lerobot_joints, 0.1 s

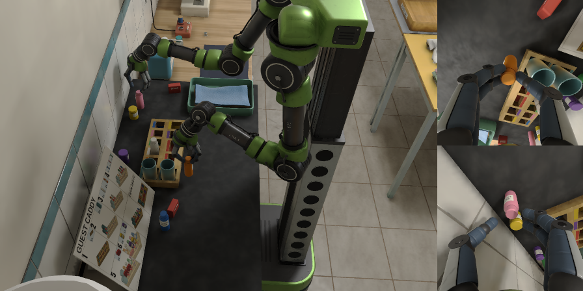R joints 10 18 80 -1 -57 -164, 649 -300 124, 7 16 -98, -92 39 0, 41, tips 0 -30 146, 12 29 147, -12 28 146. L joints -26 -16 122 -24 -76 -142, 383 118 138, -4 1 -100, 97 22 -4, 16, tips 0 16 145, 12 -16 147, -12 -18 147. Torso joints 817. Base. Camera 234 1195 1416, 2 -67 -74, -100 -5 2
{"right_j1.pos": 10.3, "right_j2.pos": 17.9, "right_j3.pos": 80.3, "right_j4.pos": -0.5, "right_j5.pos": -57.1, "right_j6.pos": -163.8, "right_grip.pos": 33, "right_thumb_x.pos": 0.0, "right_thumb_y.pos": -29.9, "right_thumb_z.pos": 145.5, "right_index_x.pos": 11.5, "right_index_y.pos": 28.6, "right_index_z.pos": 146.6, "right_middle_x.pos": -11.5, "right_middle_y.pos": 28.3, "right_middle_z.pos": 146.3, "left_j1.pos": -26.3, "left_j2.pos": -16.4, "left_j3.pos": 122.1, "left_j4.pos": -23.9, "left_j5.pos": -76.4, "left_j6.pos": -141.8, "left_grip.pos": 13, "left_thumb_x.pos": 0.0, "left_thumb_y.pos": 16.3, "left_thumb_z.pos": 145.2, "left_index_x.pos": 11.5, "left_index_y.pos": -15.8, "left_index_z.pos": 146.5, "left_middle_x.pos": -11.5, "left_middle_y.pos": -17.8, "left_middle_z.pos": 146.8, "t1.pos": 816.8, "forward.pos": 0.0, "left.pos": 0.0, "turn_left.pos": 0.0}

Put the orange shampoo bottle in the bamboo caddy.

{"right_j1.pos": 10.3, "right_j2.pos": 17.8, "right_j3.pos": 80.4, "right_j4.pos": -0.5, "right_j5.pos": -57.2, "right_j6.pos": -163.8, "right_grip.pos": 33, "right_thumb_x.pos": 0.0, "right_thumb_y.pos": -30.1, "right_thumb_z.pos": 145.5, "right_index_x.pos": 11.5, "right_index_y.pos": 28.0, "right_index_z.pos": 146.5, "right_middle_x.pos": -11.5, "right_middle_y.pos": 28.5, "right_middle_z.pos": 146.3, "left_j1.pos": -29.7, "left_j2.pos": -10.8, "left_j3.pos": 117.4, "left_j4.pos": -21.1, "left_j5.pos": -74.7, "left_j6.pos": -147.0, "left_grip.pos": 1, "left_thumb_x.pos": 0.0, "left_thumb_y.pos": 7.4, "left_thumb_z.pos": 142.2, "left_index_x.pos": 11.5, "left_index_y.pos": -7.9, "left_index_z.pos": 143.7, "left_middle_x.pos": -11.5, "left_middle_y.pos": -8.9, "left_middle_z.pos": 143.9, "t1.pos": 816.8, "forward.pos": 0.1, "left.pos": 0.1, "turn_left.pos": 0.0}
